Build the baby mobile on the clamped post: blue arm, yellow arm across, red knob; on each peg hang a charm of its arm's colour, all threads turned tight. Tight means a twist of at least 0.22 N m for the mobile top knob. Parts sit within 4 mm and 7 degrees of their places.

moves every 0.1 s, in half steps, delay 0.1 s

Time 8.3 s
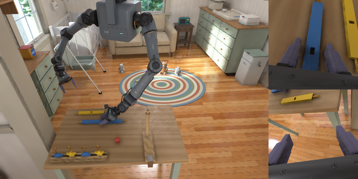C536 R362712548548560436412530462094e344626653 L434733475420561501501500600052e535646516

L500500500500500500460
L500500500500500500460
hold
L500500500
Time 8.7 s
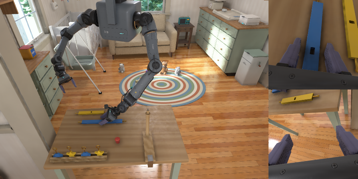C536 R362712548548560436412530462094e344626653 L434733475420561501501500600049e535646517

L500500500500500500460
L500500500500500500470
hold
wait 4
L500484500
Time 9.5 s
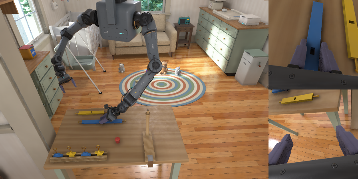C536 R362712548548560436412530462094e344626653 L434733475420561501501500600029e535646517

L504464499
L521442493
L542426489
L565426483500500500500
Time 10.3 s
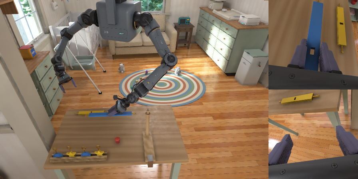C536 R362712548548560436412530462094e344626653 L452711470421561500500500600029e559637516

L583438479
L583438479
L583438479
L583438479500498500500
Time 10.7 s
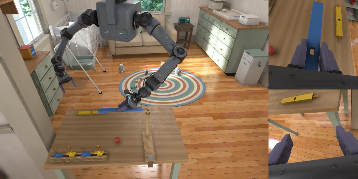C536 R362712548548560436412530462094e344626653 L471697466421561499499500600029e574625518

L583438479
L585440480
L583440479
L585440477
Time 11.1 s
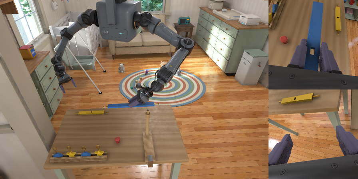C536 R362712548548560436412530462094e344626653 L492681461421561499498500600029e585613521

L588444477500498500500
L590448477
L590452477
L592462476500498500500
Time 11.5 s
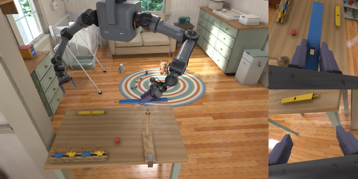C536 R362712548548560436412530462094e344626653 L512669456421561498497500600029e592602525

L588476477
L568490483
L542500489
L520502494
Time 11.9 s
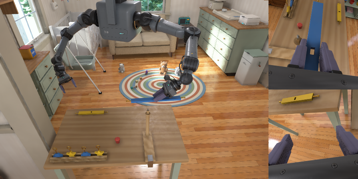C536 R362712548548560436412530462094e344626653 L529665451421561497497500600029e594596527

L507502499500498500500
hold
hold
L484502490
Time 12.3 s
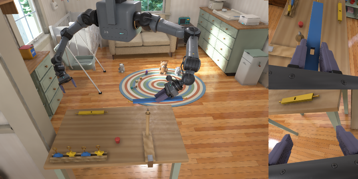C536 R362712548548560436412530462094e344626653 L531665451421561497496500600029e594596527

L469504477500502500500
L449508463
L436512456
L446518463499502501500
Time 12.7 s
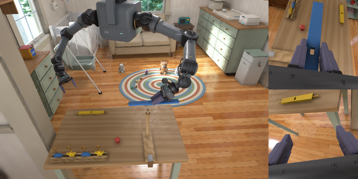C536 R362712548548560436412530462094e344626653 L522666445421561497497500600029e590601521

L465522476
L484524487500500500500
L496526496
L500524500
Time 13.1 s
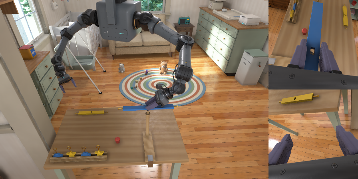C536 R362712548548560436412530462094e344626653 L516671441421561498498500600029e582606514

L500522500
L500524500
L500528500
L501526501
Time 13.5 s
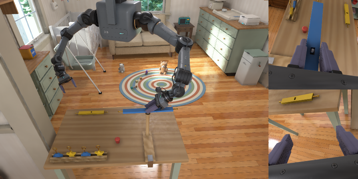C536 R362712548548560436412530462094e344626653 L515677440421561498498500600029e580608514

L500520500
L500512500
L500504500
hold
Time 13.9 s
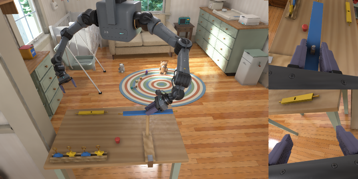C536 R362712548548560436412530462094e344626653 L515681440420561498498500600029e579610513

hold
L501500501500500500522
hold
hold
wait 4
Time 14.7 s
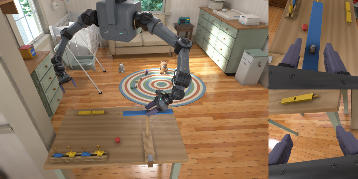C536 R362712548548560436412530462094e344626653 L516681441420561498497500600051e579610513

hold
L501494499
L504482499
L508464500
L511446500
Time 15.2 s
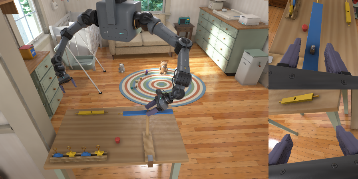C536 R361712548548560436412530462094e344626653 L516679440420561498498500600051e579609513

L513444501
L510458501
L506476500
L500490500
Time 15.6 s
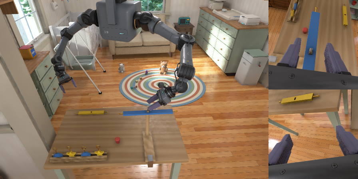C536 R362712547548560436412530462094e344626653 L519668441421561498497500600051e583604515

hold
hold
hold
L486498509
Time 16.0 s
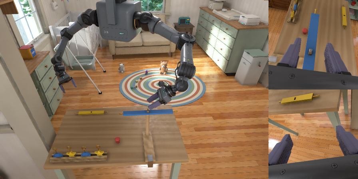C536 R362712548548560436412530462094e344626653 L519667441420561498497500600051e583604515

L468496518
L442500533
L419504544
L408516553501500499500
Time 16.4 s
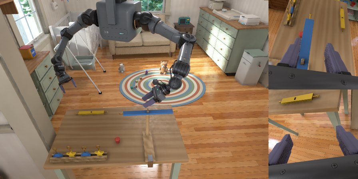C536 R362712547548560436412530462094e344626653 L509667446421561498498500600051e586605518

L408528553
L411536550
L412540551
L414544550
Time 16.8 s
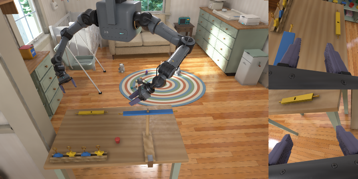C536 R362712547548560436412530462094e344626653 L489673457421561498498500600051e585609520

L414546550
L414546550499500499500
L415548548
L417548547
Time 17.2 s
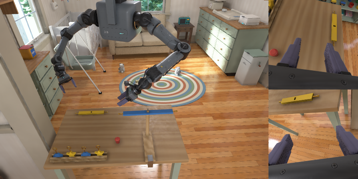C536 R362712548548560436412530462094e344626653 L470683469421562498498500600051e579619519

L415550548
L415550548
L415550548501502499500
L417550547
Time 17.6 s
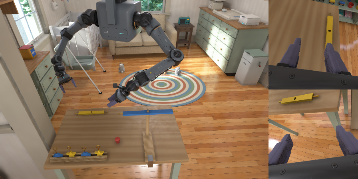C536 R362712548548560436412530462094e344626653 L451695479421562498498500600051e569630518

L417550547
L417548550
L417546550499500499500
L417546547e431546516
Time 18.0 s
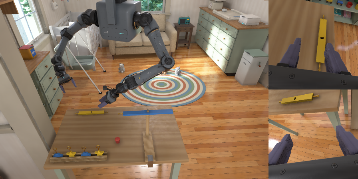C536 R362712548548560436412530462094e344626653 L432706490422562499499499600051e555641518

L421542543
L441530534
L462518521
L484510510
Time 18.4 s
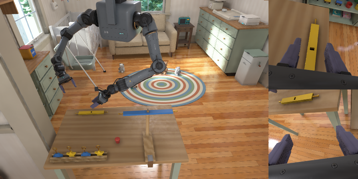C536 R361712548548560436412530462094e344626653 L417713499422563499499500600051e541649521

hold
hold
hold
L497512500
L492524500
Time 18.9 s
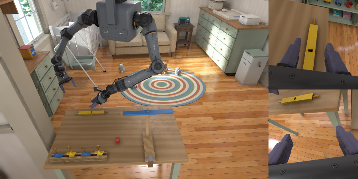C536 R362712548548560436412530462094e344626653 L415714500422563499499500600051e539650522

L487542501
L482558501
L480562500
L482556499
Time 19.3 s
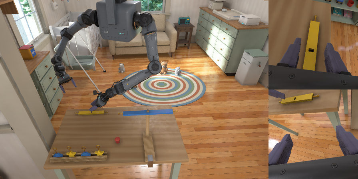C536 R362712547548560436412530462094e344626653 L413723500422563499499500600051e534652523

L487542499
L492526500
hold
L500504500
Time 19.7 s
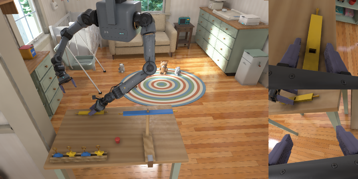C536 R362712548548560436412530462094e344626653 L409733500422563499499500600051e526654525

L500500500500500497460
L500500500501500499460
L500500500500500500460
L500500500500500500460
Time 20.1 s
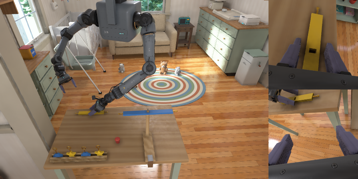C536 R362712548548560436412530462094e344626653 L409733500423563499499500600049e526654525

L500500500500500500465
hold
hold
hold
L500484500
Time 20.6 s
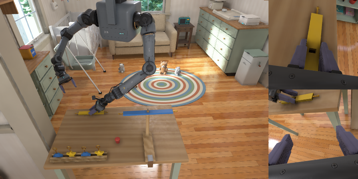C536 R362712548548560436412530462094e344626653 L409733500423563499499500600029e526654525

L503466500500498500500
L518444490500492500500
L537428480500484500500e566494504
L558430470500474500500
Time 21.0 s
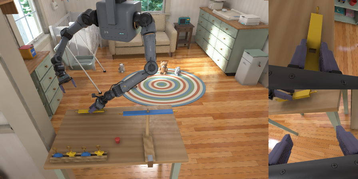C536 R361712548548560436412530462094e344626653 L411726499423563497496500600029e531653524

L573440466500468500500
L581444462499466501500
L581442459499466501500
L579440460501466501500
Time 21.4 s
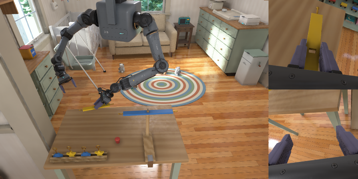C536 R362712548548560436412530462094e344626653 L426712491426563479474500596029e550651527

L579440460501466501500
L579440460500468500500
L581440462499468499500
L581440462500468500500
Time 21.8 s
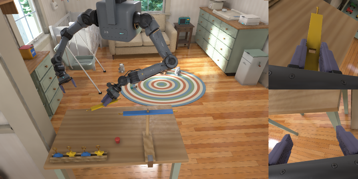C536 R362712548548560436412530462094e344626653 L444698483433563461450500586029e565644529

L581440462500468500500
L581442462500466500500
L583442462499464501500
L583444462500464500500
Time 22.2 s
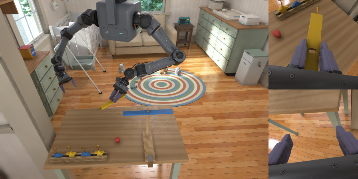C536 R362712548548560436412530462094e344626653 L462685474445563446430500571029e577635531

L582446463499466499500e537458506
L581450464499466499500
L579456466500464500500
L575462467500462500500
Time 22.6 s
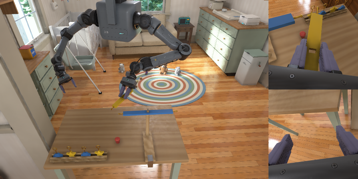C536 R362712548548560436412530462094e344626653 L481673466461563433413500550029e586625532

L569468470500464500500
L565478472500464500500
L562484474500464500500
L555492479500466500500
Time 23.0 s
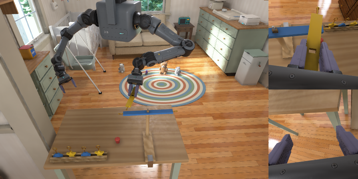C536 R362712548548560436412530462094e344626653 L496665459481563424403499524029e590619532

L547500482501468499500
L534504489501474499500
L521504493499484499500
L511502497499492499500
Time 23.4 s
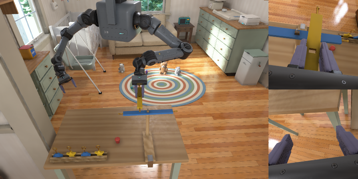C536 R362712548548560436412530462094e344626653 L507665455499563422400500501029e586626533

hold
hold
hold
L507502487
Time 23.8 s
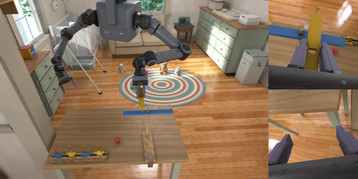C536 R362712548548560436412530462094e344626653 L508665455502563422400500497029e586626533

L516504473
L527506456501500501500
L537510443
L537512441
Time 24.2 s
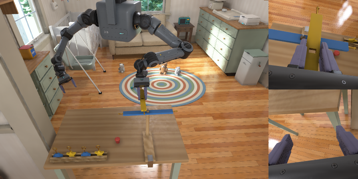C536 R362712548548560436412530462094e344626653 L512666449502563422400500497029e587623531

L532514448
L520518469
L508524489
L501524499
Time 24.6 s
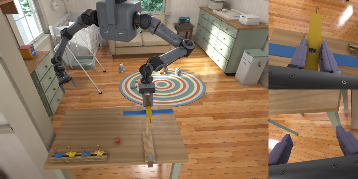C536 R362712547548560436412530462094e344626653 L518669439502563423400500497029e589618530

L500522500
L500520500
L499520501
L499520501
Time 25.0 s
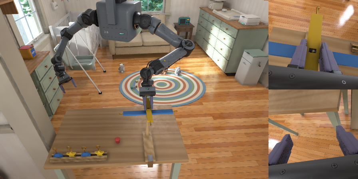C536 R362712548548560436412530462094e344626653 L519674438502563422400500497029e589619530

L501520501
L501512501
hold
hold
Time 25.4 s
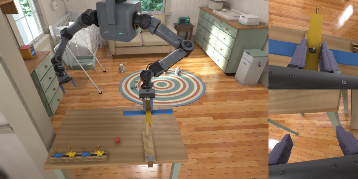C536 R361712548548560436412530462094e344626653 L518678438502563422400499497029e589620531

hold
L501502501501500499523
hold
hold
hold
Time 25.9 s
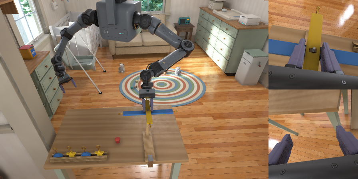C536 R362712547548560436412530462094e344626653 L518678438502563423400500497042e588620530

hold
hold
L500494500
L500482503
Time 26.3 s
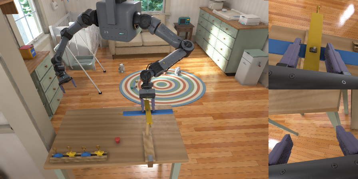C536 R362712548548560436412530462094e344626653 L518678438502563423400500497052e588620530

L501464507e506496506
L501446510
L500446511
L500458506
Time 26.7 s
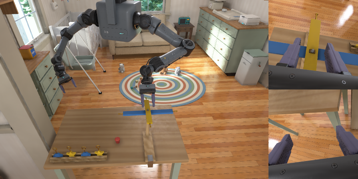C536 R362712548548560436412530462094e344626653 L519669440502563423400500497052e590619531

L500476503
hold
hold
L500500500
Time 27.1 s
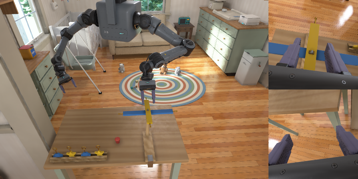C536 R362712548548560436412530462094e344626653 L519664441502563423400500497052e590618531

hold
B500500502
B500499507
B500499515
B499498524
